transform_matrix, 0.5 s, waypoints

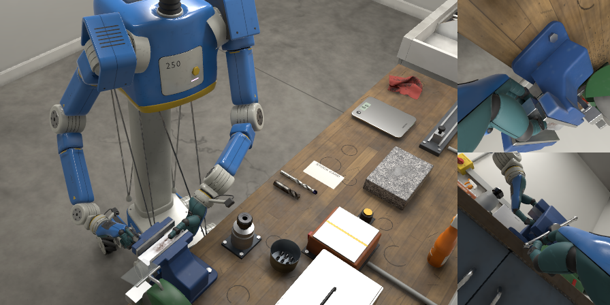R 406 -341 826, 81 22 -54, 53 11 84, 0, tips 33 78 95, 17 114 119, 5 40 64. L 517 -281 977, 24 -96 15, -1 16 99, 14, tips 16 -33 124, 22 -62 125, 5 -63 125. Base. Camera 1278 -726 2127, -57 47 -68, 58 81 7
right matrix: -0.247 0.528 0.813 0.406 0.969 0.114 0.220 -0.341 0.023 0.842 -0.539 0.826; gripper: 0.000; thumb: 0.033 0.078 0.095; index: 0.017 0.114 0.119; middle: 0.005 0.040 0.064
left matrix: 0.972 -0.015 0.236 0.517 0.235 0.156 -0.959 -0.281 -0.022 0.988 0.155 0.977; gripper: 0.014; thumb: 0.016 -0.033 0.124; index: 0.022 -0.062 0.125; middle: 0.005 -0.063 0.125
base: 0.000 0.000 0.000

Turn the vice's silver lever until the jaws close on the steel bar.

right matrix: -0.256 0.528 0.810 0.411 0.967 0.134 0.218 -0.332 0.007 0.839 -0.545 0.926; thumb: 0.032 0.078 0.094; index: 0.027 0.102 0.124
left matrix: 0.971 -0.025 0.236 0.516 0.237 0.174 -0.956 -0.278 -0.017 0.984 0.175 0.981; gripper: 0.000; thumb: 0.021 -0.067 0.107; index: 0.019 -0.035 0.113; middle: 0.004 -0.052 0.120
